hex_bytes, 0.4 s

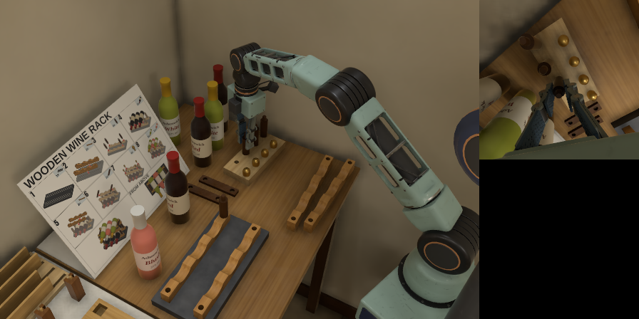R 23 989 1076, 0 100 1, 64 0 -77, 21. Base. Camera 1070, 0 71 71, 100 0 0

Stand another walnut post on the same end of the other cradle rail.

7E782A69A800800800E88800800800
